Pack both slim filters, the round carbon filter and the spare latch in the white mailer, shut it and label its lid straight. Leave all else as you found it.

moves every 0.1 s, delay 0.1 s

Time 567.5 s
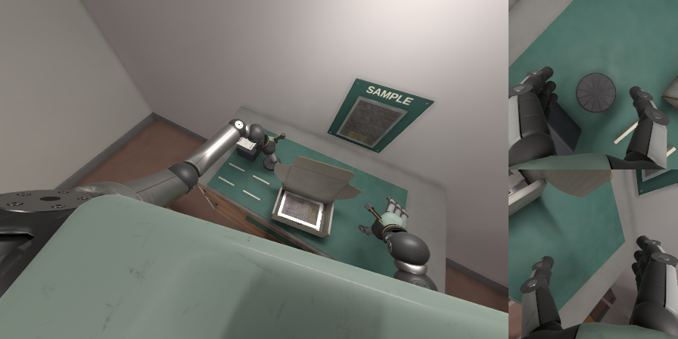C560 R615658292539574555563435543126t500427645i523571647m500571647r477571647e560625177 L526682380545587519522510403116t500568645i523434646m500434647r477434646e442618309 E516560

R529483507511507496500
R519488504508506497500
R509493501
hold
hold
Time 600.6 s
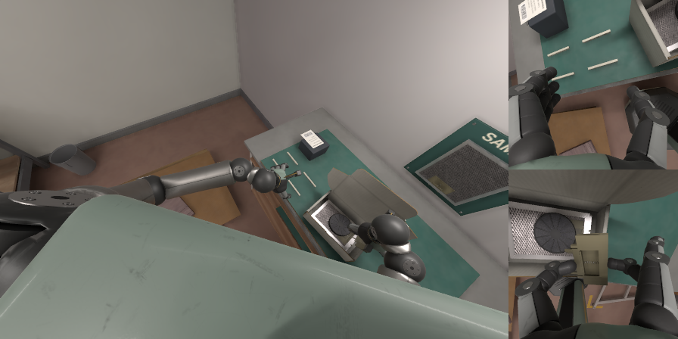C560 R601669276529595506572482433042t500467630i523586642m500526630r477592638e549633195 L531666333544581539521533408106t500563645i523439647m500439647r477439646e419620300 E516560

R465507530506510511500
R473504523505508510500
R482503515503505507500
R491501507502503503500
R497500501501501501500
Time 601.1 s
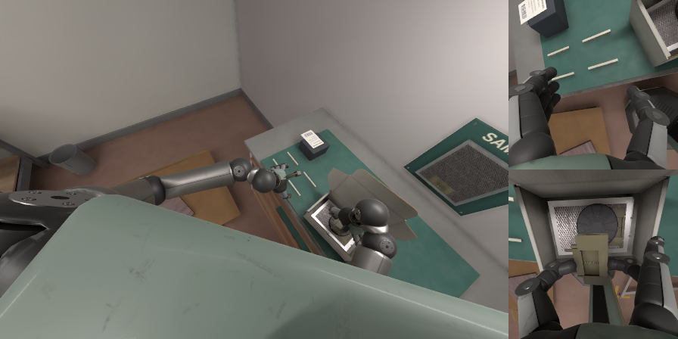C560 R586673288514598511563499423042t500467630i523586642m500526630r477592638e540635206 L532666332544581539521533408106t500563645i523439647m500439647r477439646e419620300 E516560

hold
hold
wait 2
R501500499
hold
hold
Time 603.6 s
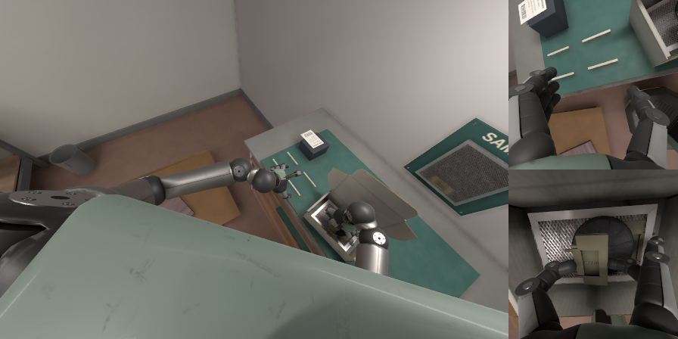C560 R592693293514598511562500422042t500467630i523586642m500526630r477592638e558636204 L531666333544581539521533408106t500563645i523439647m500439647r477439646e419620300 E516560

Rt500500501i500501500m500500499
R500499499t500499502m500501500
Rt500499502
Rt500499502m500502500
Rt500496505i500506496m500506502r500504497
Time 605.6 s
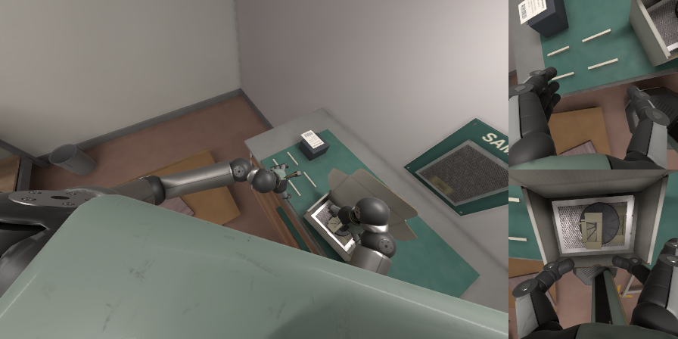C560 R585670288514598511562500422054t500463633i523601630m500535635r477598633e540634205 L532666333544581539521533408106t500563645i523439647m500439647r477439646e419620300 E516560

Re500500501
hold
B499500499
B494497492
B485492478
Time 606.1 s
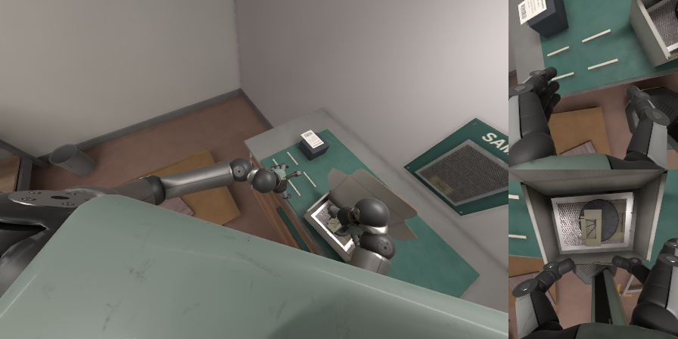C560 R584670287514598511562500422054t500463633i523601631m500535635r477598633e540634204 L531666332544581539521533408106t500563645i523439647m500439647r477439646e419620300 E516560

B474488461
B465484448
B458481439
B453479433
B452479431
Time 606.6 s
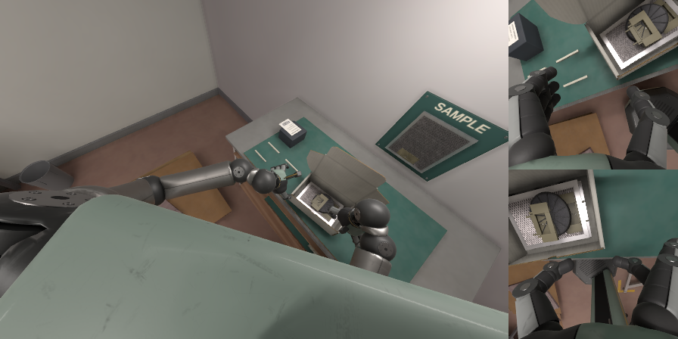C560 R584670286514598511562500422054t500463633i523601631m500535635r477598633e539634203 L531666332544581539521533408106t500563645i523439647m500439647r477439646e419620299 E516560

B454480433
B459482439
B466485450
B475488462
B486493479
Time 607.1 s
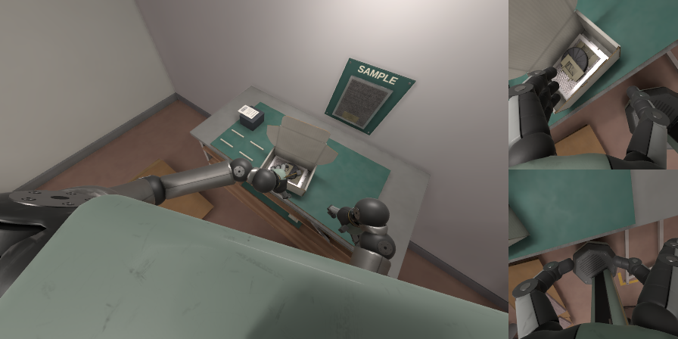C560 R584670288513598511562500422054t500463633i523601631m500535635r477598633e539634206 L531666333544581539521534408106t500563645i523439647m500439647r477439646e419620301 E516560

hold
hold
hold
hold
hold
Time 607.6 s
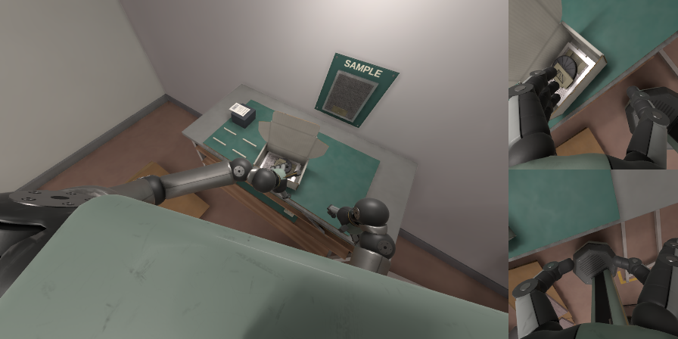C560 R584670287514598511562500422054t500463633i523601631m500535635r477598633e540634204 L531666333544581539521533408106t500563645i523439647m500439647r477439646e419620299 E516560

hold
hold
hold
hold
hold
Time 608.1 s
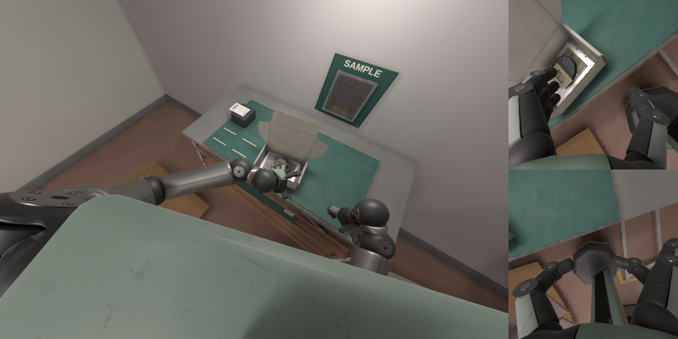C560 R584670287514598511562500422054t500463633i523601631m500535635r477598633e540634205 L531666333544581539521533408106t500563645i523439647m500439647r477439646e419620300 E516560

Rt500499501i500502498m500501501r500503497
Rt500492507i500496503m500508506r500498501
Rt500480512i500487509m500522511r500493505
Rt500468511i500479513m500528511r500486509
Rt500470506i500484509m500525506r500482509
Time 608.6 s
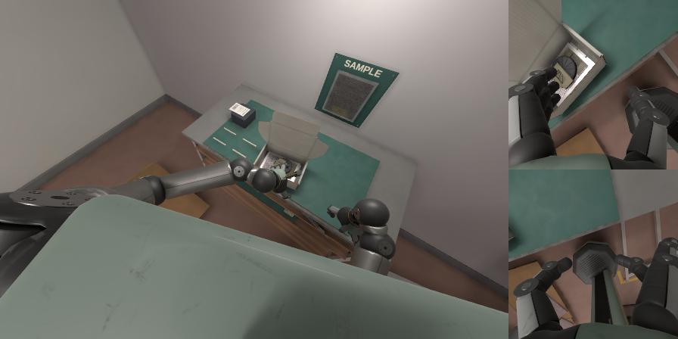C560 R584670287514598511562500422063t500459637i523597634m500540639r477595636e540634204 L531666333544581539521533408106t500563645i523439647m500439647r477439646e419620300 E516560

Rm500519501
Rt500490499i500498500
Ri500497500r500498500
hold
R500499500500499499500t500505500i500494501m500496500r500497500 L498499502t500497500i500502500m500503500r500504501
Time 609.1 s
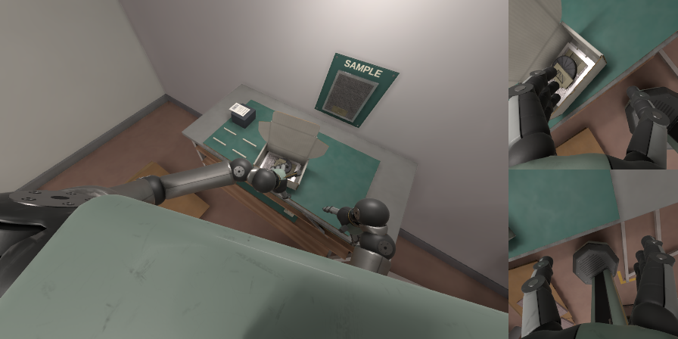C560 R584670287514598511562500422126t500426645i523577646m500574646r477575647e540634204 L531666333544581539521533408106t500563645i523439647m500439647r477439646e419620300 E516560

R499498504500496498500t500509500i500493500m500493500r500493500 L494496509502502502500t500494500i500506500m500506500r500508501
R499497509500493496500t500511500i500491500m500490500r500491500 L490493517504504504500t500491500i500509500m500509500r500511501
R499496515500489493500t500510500i500490500m500490500r500490500 L485490527506505505500t500490500i500511500m500511500r500512500
R499495519501486492500t500508500i500489500m500489500r500490500 L481488535507506506500t500492500i500511500m500511500r500511500
R499494520501485492500t500506500i500489500m500489500r500489500 L479486540507507508500t500493500i500512500m500512500r500511500e494483519
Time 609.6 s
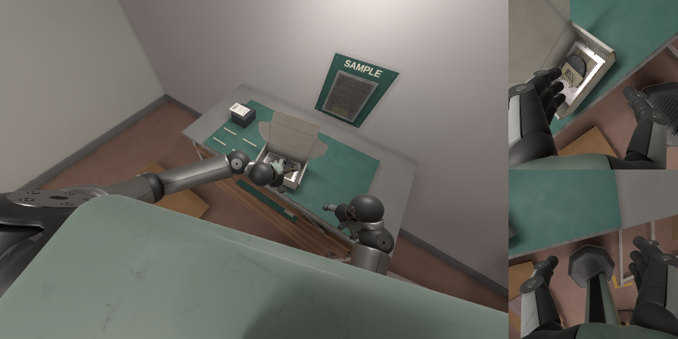C560 R584669292519597512570495429110t500436645i523565647m500564647r477564647e547635205 L527663340542581541515539409090t500556645i523447647m500448647r477449647e418618302 E516560

R499492521500484492500t500505500i500489500m500489500r500489500 L478484541507508508500t500494500i500512500m500512500r500511500e495481521
R499491522500484492500t500505500i500489500m500489500r500489500 L478483541507507508500t500493500i500512500m500512500r500511500e493481519
R499490522500484493500t500506499i500489500m500489500r500489500 L478483540507507508500t500492500i500512500m500512500r500512500
R499489521500483493500t500507499i500489500m500488500r500489500 L479482540507507508500t500491500i500512500m500512500r500512500
R499489522500483493500t500508499i500488500m500488500r500489500 L480482541507508508500t500491500i500505500m500505500r500505500
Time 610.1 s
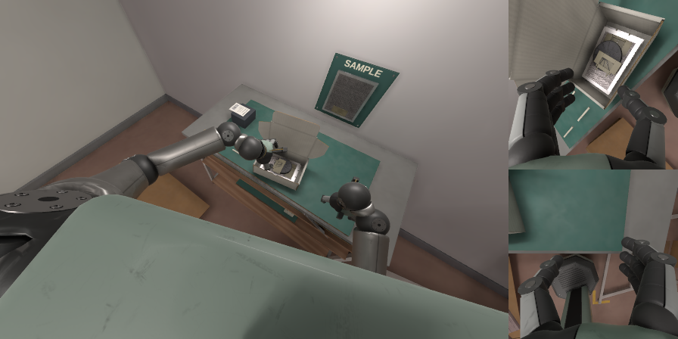C560 R583665304528594519586484452086t500444646i523548647m500547647r477548647e560637211 L515655363537580547496552414064t500547645i523464647m500465647r477465647e414608312 E516560

R499490522500483493500t500509500i500488500m500488500r500488500 L482482542507507508500t500490500i500505500m500505500r500505500
R499489522499484493500t500510500i500488500m500488500r500488500 L486482543507507508500t500489500i500504500m500503500
R499489522499484493500t500510500i500488500m500489500r500488500e505500523 L492482544506507508500t500488500
R499489523499483493500t500510500i500495500m500495500r500495500e505499523 L497482544506506508500t500495499i500504499m500504499r500504499
R499489523499483494500t500510500i500495500m500496500r500495500 L504485541505505507500i500501500m500501500r500501500
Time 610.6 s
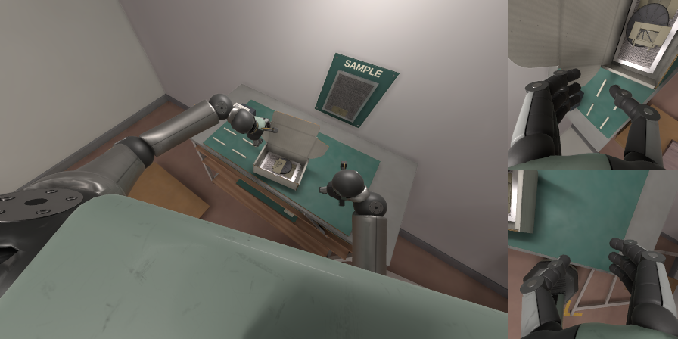C560 R583659316533590527594472479060t500454645i523533647m500532647r477533647e567637222 L507646384532580551478559422044t500535645i523473647m500473647r477473647e414598320 E516560

R499488522499483493500t500511500 L508487536504504506500t500497500
R499489522499484493500t500511500 L509490526503503504500t500494499i500502500m500502500r500502500
R499489523499484493500t500505499i500496499m500496499r500496499 L506493515503502502500t500499500i500499500m500499500r500499500
R498488523499483493500t500501500i500499500m500499500r500499500 L503497505502501501500t500499500m500499500r500499500
R497488522499483493500t500502500 L500498500i500499500r500499500e502496503
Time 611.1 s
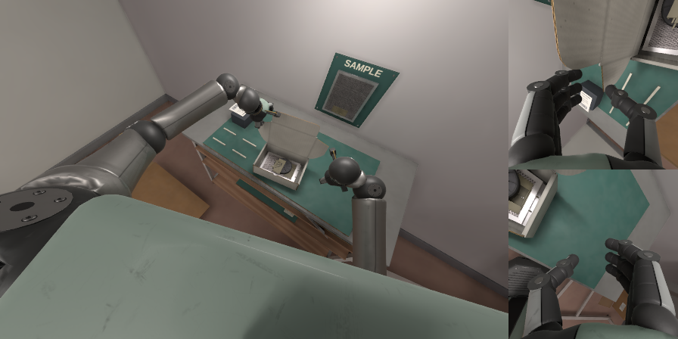C560 R582653330535586536590458512039t500469645i523526647m500526647r477526647e571635232 L509640403528579555465561429035t500528645i523475647m500475646r477475647e422592327 E516560

R498488522499484493500t500505500i500499500m500499500r500498500 L499498499500500500500
R498489524499484492500t500512498i500495499m500495499r500494499
R498489524499484492500t500501500i500501500m500501500r500501500
R498490524498483493500t500499500i500502500r500502500
R498490524498484493500
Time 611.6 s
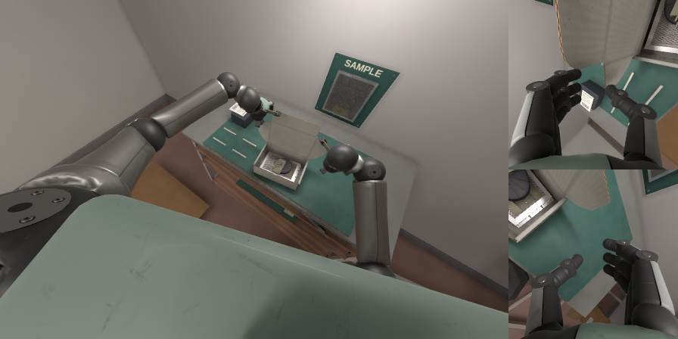C560 R581648342535583544577448537030t500475644i523523646m500523646r477523646e576632244 L510639404528579555464562430037t500528645i523474647m500474646r477474647e423591328 E516560

R498490525499484493500 L500499498
R499490526498483492500
R499491526498484493500
R498491525498485494500
R499492522498486494500
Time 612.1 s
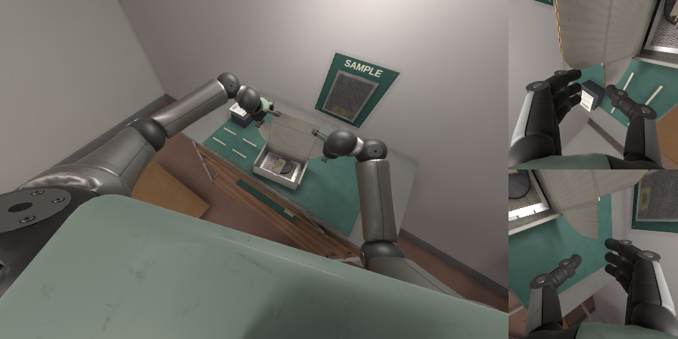C560 R580643357531580552553440560035t500472645i523526646m500526646r477526647e582625256 L510639404528579555464562430037t500528645i523474647m500474646r477474647e423591328 E516560

R499493516498489495500e513484520
R499495509499494497500
R499497503
hold
hold
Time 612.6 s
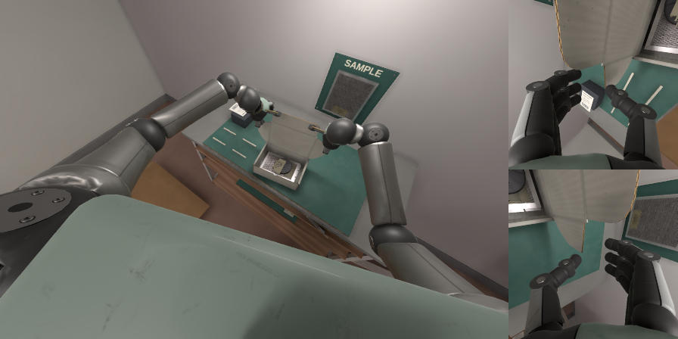C560 R579640367528579555535438570036t500472645i523526646m500526646r477526647e587619264 L510639404528579555464562430037t500528645i523474647m500474646r477474647e423591327 E516560

hold
hold
R500498498 L501499498
hold
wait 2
R494505499500499500500t500502500i500497500m500497500r500497500 L495505495t500497500i500503500m500503500r500503500
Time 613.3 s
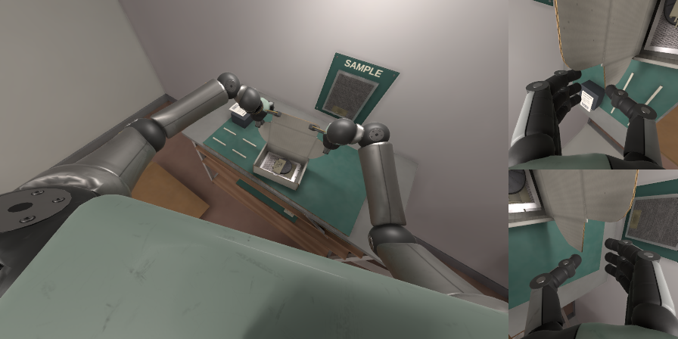C560 R579640367528579555536438570036t500472645i523526646m500526646r477526647e586620263 L510639404528579555464562430037t500528645i523474647m500474646r477474647e423591327 E516560

R489512500t500506500i500494500m500494500r500494500 L490512492t500494500i500506500m500506500r500507500
R491518502t500509500i500491500m500491500r500491500 L493518495t500491500i500509500m500509500r500510500
R495522505t500510500i500495500m500495500r500495500 L501521500t500490500i500505500m500505500r500506500
R500522505t500504500i500495500m500495500r500495500 L505522503t500495500i500505500m500505500r500506500
R502518505t500504500i500496500m500496500r500496500 L506517503t500495500i500505500m500505500
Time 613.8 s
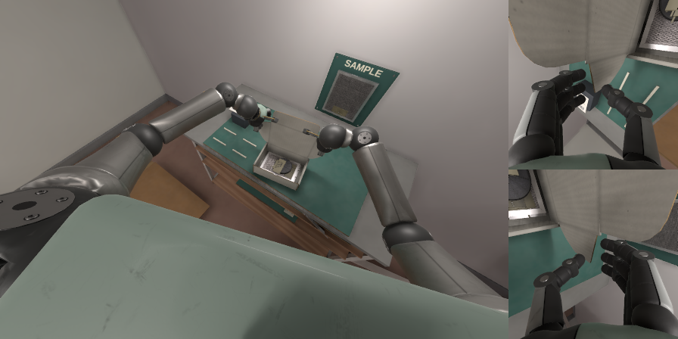C560 R575647368528579555535438571022t500479645i523519647m500519647r477519647e596615264 L508647403528579555464562430022t500521645i523481647m500481647r477482647e421594325 E516560

R501510502i500498500m500498500r500498500 L504509501t500496498i500504499m500503499r500504499
R500502499t500509497i500495498m500496498r500495498 Lt500490496i500506498m500506498r500507498
Rt500500501i500499500m500499500r500499500 Lt500499500i500501500m500501500r500501500
Rt500501500i500499500m500499500r500499500 Lt500499500i500501500r500501500
Rt500504499i500498500m500497500r500497500 Lt500497500i500502500m500502500r500502500
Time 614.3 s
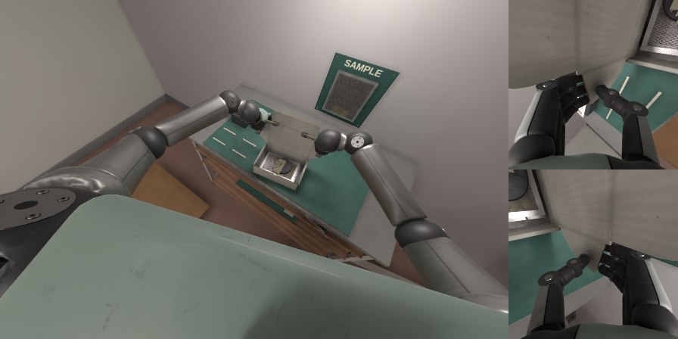C560 R575653370527579555535438571012t500485644i523515646m500515646r477514646e599612264 L509652404528579555464562430009t500513643i523486646m500486645r477488646e422596324 E516560

Rt500499500i500501500m500501500r500501500 Lt500503502i500499501m500500501r500498501
R501499500t500499501i500500501m500500501r500501501
hold
Rt500498501 Lm500499500
Lt500501500r500499500
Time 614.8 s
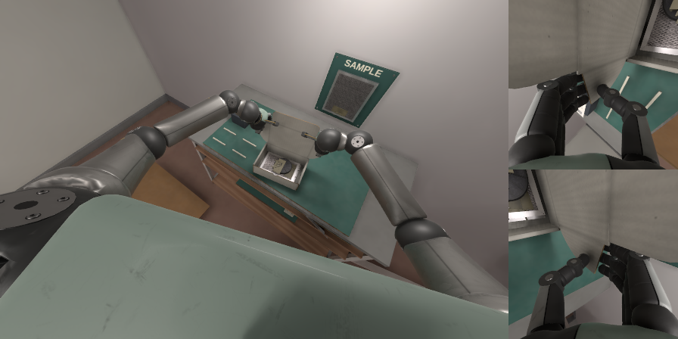C560 R575653370527579555535438571012t500484645i523515647m500514647r477515647e600612264 L509652404528579555464562430013t500516645i523486647m500486647r477486647e422596324 E516560

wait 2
R498499496501503502500t500504500i500495500m500495500r500495500 L498500496499497498500t500496500i500504500m500504500r500505500
R497499494501506505500t500505500i500494500m500494500r500494500 L497500493498494496500t500495500i500506500m500505500r500506500
R495499491502509507500t500505500i500494499m500494499r500494499 L496499490497491494500t500495500m500505500r500506500
R493500488502511509500t500505500i500493499m500493499r500493499 L494499488496488492500t500495500i500506500m500506500r500507499
R493500487502512510500t500501499i500499499m500499499r500498499 L494500486496488491500t500495500i500506500m500505500r500502499
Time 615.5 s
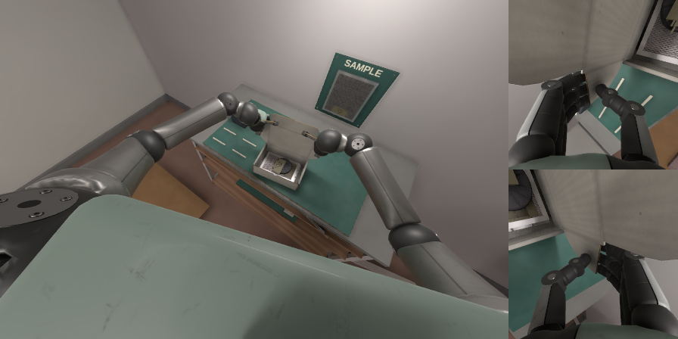C560 R574653368527580554547440565004t500488645i523509647m500509647r477511647e597615262 L508652401527579555477561424005t500512645i523491647m500490647r477490648e420598323 E516560

R493501487503512510500t500510496i500495498m500495498r500494498 L495501487496488492500t500500499m500506500
R493502488503511509500t500519490i500492496m500491496r500489495 L496502487496489492500t500490495i500504498m500504498r500507497e496506494
R493502488502511509500t500525485i500488494m500487494r500485493 L496502487496489492500t500481489i500508495m500508495r500514494
R492501489503512511500t500523486i500490495 L496503487496488491500t500474485i500511493m500512493r500518492
R492501490503513512500t500522487i500490495m500487494r500484493 L497502487495486490500t500476486
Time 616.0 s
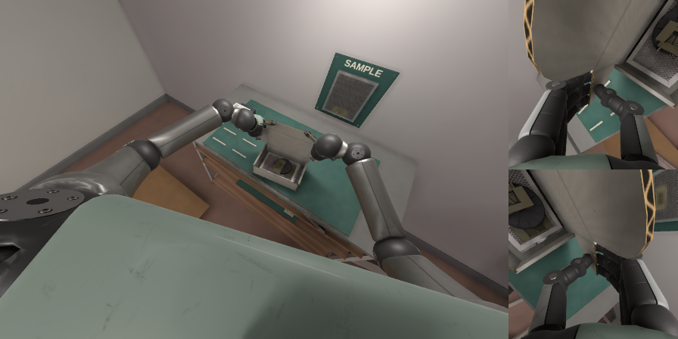C560 R571654362524582552568448552000t500491644i523505645m500507646r477509646e589623256 L505653395528579555500557418000t500510644i523496646m500493647r477490647e416602318 E516560

R493501493504513512500r500485494 L499501489495485490500t500477487i500509495
R494501495504513513500 L501501492495486490500
R494500497505513513500r500486495 L503500494495486489500i500510495r500516494
R494499498505513513500e495503495 L504499494495486489500
R494499498505513513500 L504499493495485489500
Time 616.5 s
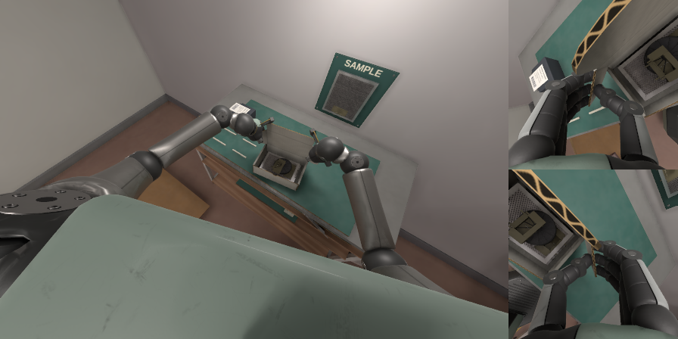C560 R568655359518584551588463530000t500491644i523505645m500506646r477507645e582628250 L504655391527579555532547418000t500509644i523496646m500494646r477491646e417608313 E516560

R493500498505513514500i500488494m500489495r500489496 L504499493495485488500
R493500498506513514500 L504499493495485488500i500511494r500513495
R493499499506512513500r500491497 L505498494496486488500e504508493
R493500499506512513500 L505498494496486489500
R493500499507512514500 L506498494496486489500i500512493r500511496
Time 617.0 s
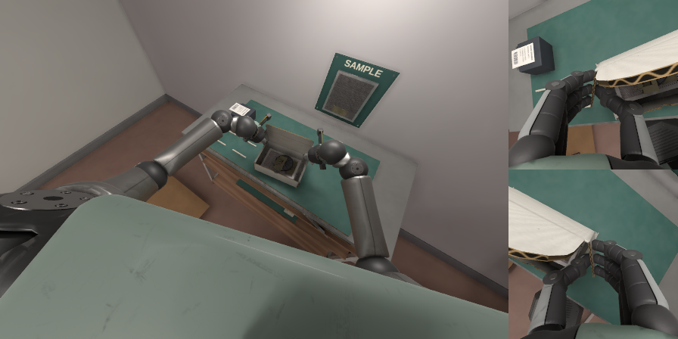C560 R565655358510583555599487502000t500491644i523506646m500506645r477506644e578631245 L505655388527579555564528429000t500509644i523495646m500494645r477494645e419614308 E516560

R492501500507512514500 L507498494495485488500
R492500500507512513500i500486493r500493498 L507498495496486489500e515518482
R492500501507512513500 L507497495496486489500e520522476
R493500501507512513500 L507498494496486489500i500514493r500509498e520519477
R492500501507513512500 L508497495496486489500e519515480
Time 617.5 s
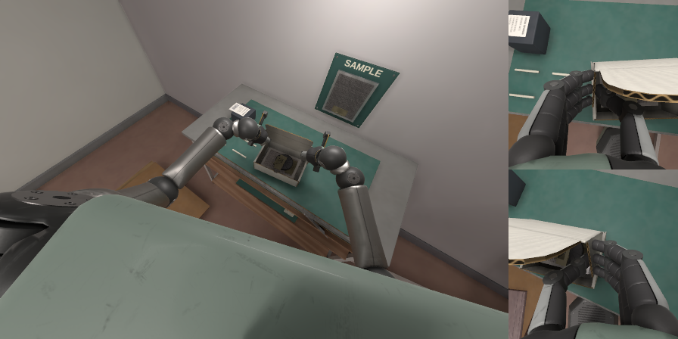C560 R562656358505579562597512478000t500490644i523506646m500506645r477505644e576633239 L508655385527579555585507448000t500509644i523493646m500494645r477495645e426622299 E516560

R492501501507513511500 L507498495496486489500e516512482
R491504498506510509500t500524486m500490496r500494499 L505501492497488491500i500516492r500507497e510510482
R490507493505508507500 L502504488498492493500e501509482
R488512486505504503500 L497509483502496495500e483505484
R486516482506501499500 L495513480506499496500e464498489
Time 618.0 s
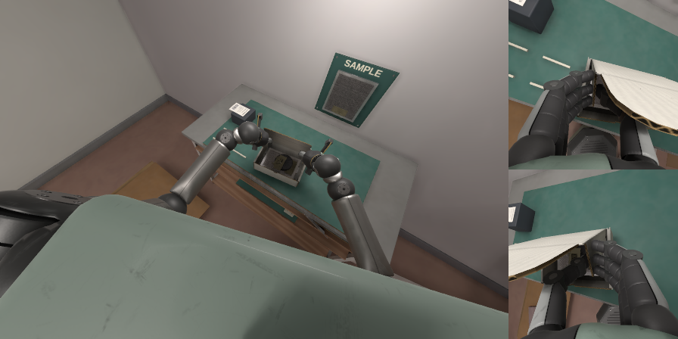C560 R559657357505574567587530461000t500490645i523505645m500506645r477506645e580633234 L509657382527579555594491467000t500509644i523494646m500494645r477495645e433630288 E516560

R486519482510499495500 L495516480510501494500e449490495
R489519484514498493500e531487496 L496517482514502492500
R491521485515497491500 L496518484517503493500
R492522487515496489500 L495518485518504495500
R494522488514495488500 L496518487518505496500
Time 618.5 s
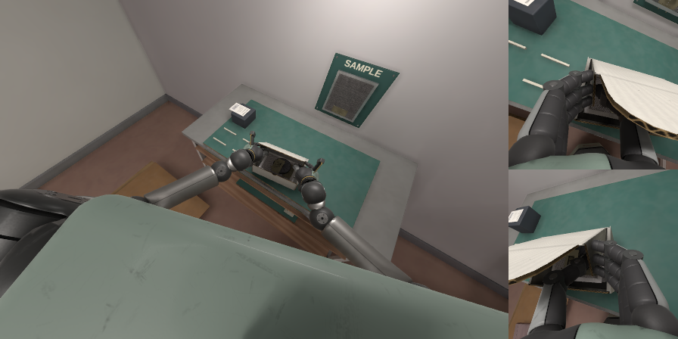C560 R555666349512556582590528467000t500490645i523505645m500506645r477506645e596628230 L505667374535562571593487466000t500509644i523493646m500494645r477495645e410625284 E516560

R495521489513495488500 L497517489518504497500e494501489
R496516493510496490500 L498513491514503499500
R496511495506497493500 L499509494510503500500
R497506497503498496500 L501504496
R497503499
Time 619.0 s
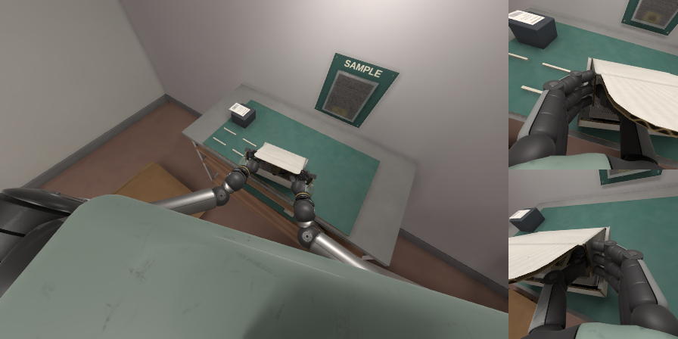C560 R554674345517538591595517475000t500490645i523505645m500506645r477506645e592630227 L502674371540542582591493459000t500509644i523493646m500494645r477494645e406625279 E516560

hold
hold
R497500499t500513493i500493497m500495498r500497499
Rt500501500i500499500m500499500r500499500 Lt500477486r500507498
R497499499t500499500i500501500m500501500r500501500
hold
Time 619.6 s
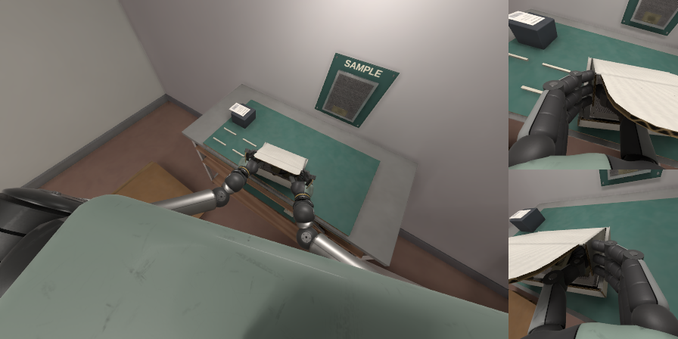C560 R554674345517537591595517475000t500489645i523506645m500506646r477506645e591630227 L502674371540541582591493459000t500509644i523493646m500494645r477494645e406625279 E516560

R498499499t500500499m500501500r500502500
Rt500499500i500500499m500501500
R499499499t500495500i500504500m500505500r500506500
R498498498t500491500i500510501m500511500r500511501
R495498493t500489500i500515501m500515500r500516501
R493498486t500488500i500518500m500519499r500519500
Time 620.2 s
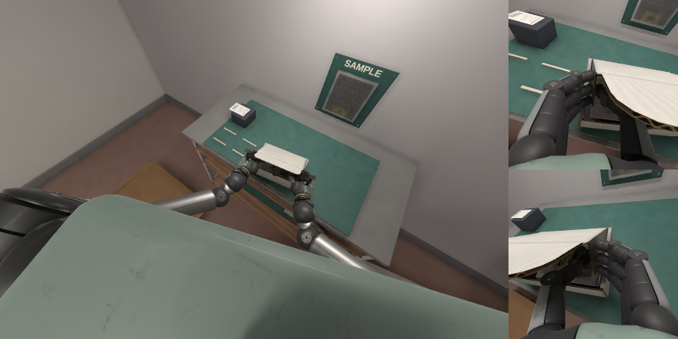C560 R553673345516538591596517476010t500485645i523513646m500513646r477513646e592630226 L502674371540542582591493459000t500509644i523494645m500494645r477494646e406625279 E516560

R493497477500499500500t500487500i500514500m500514500r500520499
R497496471499497500500t500487499i500511500m500511500e513494485
R517493471497493500500t500487500i500509501m500508501r500509500e539480482
R539490476496489500500t500487500i500510501m500509501r500506501e562462481
R552486488495487501500t500487500i500511500m500510500r500507501e571446487 L501499499501500500500
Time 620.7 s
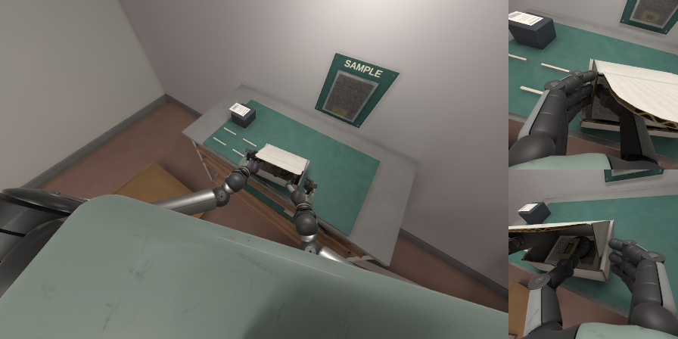C560 R553671333511540591597516481047t500468645i523532646m500533646r477536646e600626219 L503674371541542581591493458000t500509644i523495645m500494645r477493646e407625279 E516560

R555482503494486501500t500487500i500512500m500511500r500509501e567438497 Li500513494r500510497
R546479521494486501500t500487500i500512500m500512500r500510500
R536477535493485502500t500487500i500512500m500512500r500511500
R519481546493486502500t500487500i500512500m500512500r500512500
R505486552493487502500t500487500i500512500m500512500r500512500
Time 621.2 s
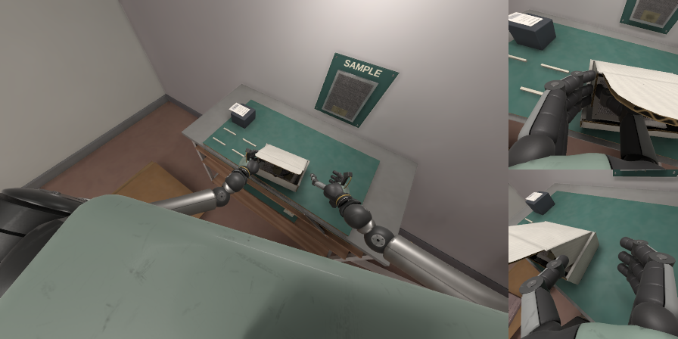C560 R574663337489548587598517503077t500452645i523548647m500547647r477547647e628599220 L503674371540542582591494458000t500509644i523495646m500494645r477493646e406625279 E516560

R490494552492488502500t500488500i500512500m500512500r500512500e493502551
R480501550492488502500t500489500i500510500m500511500r500511500e485506557
R472506548492489502500e475512558
R467509544491490503500t500495499e465518555
R463508541490490504500e455520556
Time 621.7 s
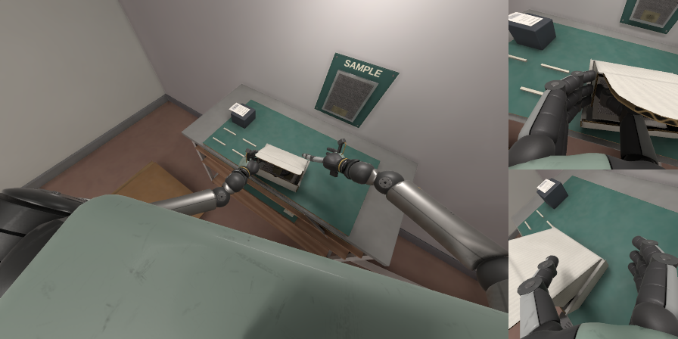C560 R570661366466559573594524524114t500434645i523566647m500566647r477566647e623600245 L503674370540542581591494458000t500509644i523496645m500494645r477493646e406625279 E516560

R461509538488491504500e448514558
R459509535487492504500e445502562
R459508531487493505500t500499500e445488562
R463508524488495504500e448482554
R470509515490497503500e453481543
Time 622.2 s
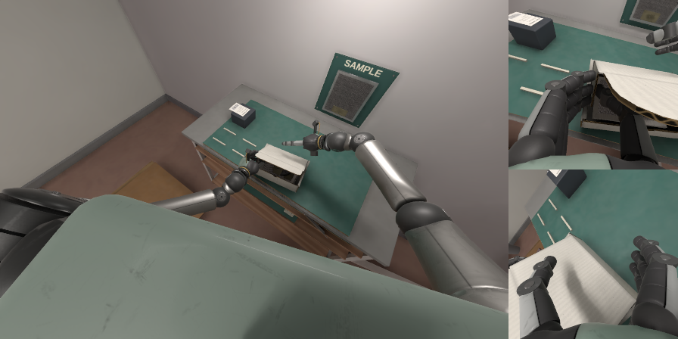C560 R551666385451568554587538532117t500432645i523567647m500567647r477567647e596604276 L503674370540542581591494458000t500509644i523496645m500494645r477493646e406625278 E516560

R482513503494499501500e469490523
R492513495497500500500
R499508494
R501502497 L501499499
hold
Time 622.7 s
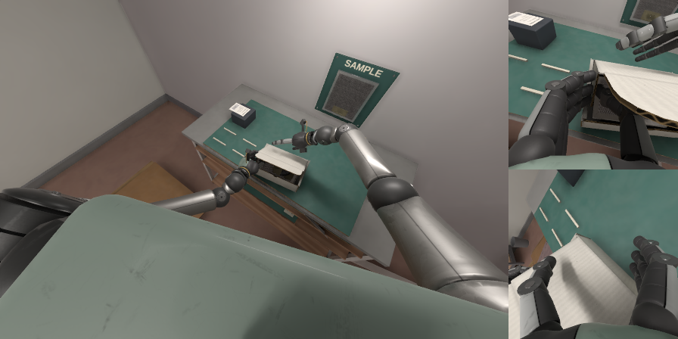C560 R539673389445572543584546530118t500431645i523567647m500567647r477567647e583600287 L503674370540542581591494458000t500509644i523496645m500494645r477493646e406625278 E516560

hold
R500499496 L500498499t500481490i500509495m500507497r500508497
R500499493500500501500 Lt500493497i500503498m500503499r500503499
R500499492499501502500 L500497498t500501500i500499500m500499500r500499500
R499499493
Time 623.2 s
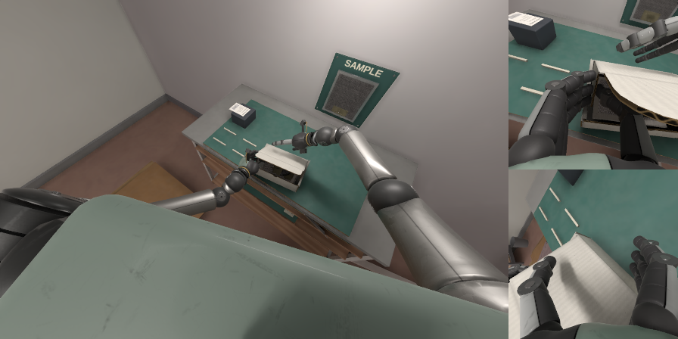C560 R539673389446572543584546530118t500431645i523567647m500567647r477567647e584601286 L503674370540542581591494458000t500509644i523496645m500494645r477493646e406625278 E516560

R499499493499500501500 Lt500500499i500499500m500499500r500499500
R500499493499500501500 L500498499t500500499m500499500r500499500
R500499493499501501500 L500498498t500502499i500497500m500497500r500497500
R500500493499501501500 L500498497t500507500i500491500m500493500r500492500
R499499495499500501500 L497497492t500511500i500487500m500490500r500488499
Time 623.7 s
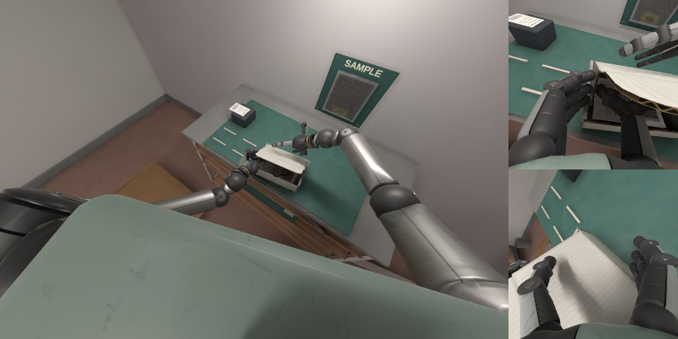C560 R539673386444571542583548528118t500431645i523567647m500567647r477567647e585604283 L503673370541541582591494458003t500512644i523494646m500492646r477490647e406625278 E516560

L494497487t500513501i500486501m500487501r500486500
L489497479t500513500i500486501m500487501r500488500
L486496473501501502500i500489501m500489501r500492501
L484494468504504507500t500506500m500493500r500496500e481492490
L485492467506506512500e481490493
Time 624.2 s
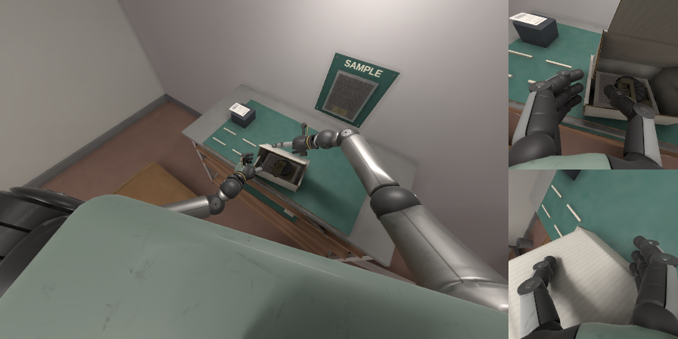C560 R539674385444571542583550527118t500431645i523567647m500567647r477567647e585604283 L498672361541541582590495457034t500527645i523475647m500476647r477474646e400624273 E516560

L488491471507507515500
L491491476507508516500
L494490480507508516500
L497489483508508516500
L500488486508508516500
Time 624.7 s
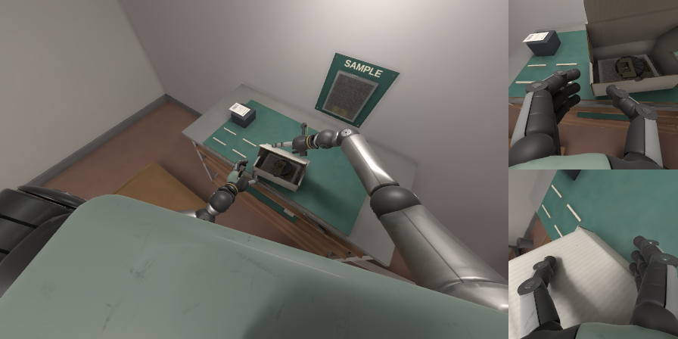C560 R539674385444571542583550527118t500432645i523567647m500567647r477567647e585604283 L492668348540542581583521448040t500529645i523472647m500472647r477472646e392619270 E516560

L502487488508508515500
L505486491508508515500
L508486493508508516500
L510485496508508515500e508504507
L511485498508508515500e509504508
